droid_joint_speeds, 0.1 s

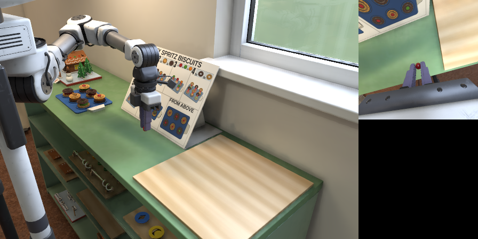R joints -36 101 85 138 76 85 94, 495 -177 105, -6 1 -100, -27 -96 1, 14. Torso joints 619. Camera -80 -787 560, 69 56 -46, 64 -77 0

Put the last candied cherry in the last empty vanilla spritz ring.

[-0.88, -0.08, -0.07, 0.20, -0.01, 0.10, 0.43, 0.90, 0.000]
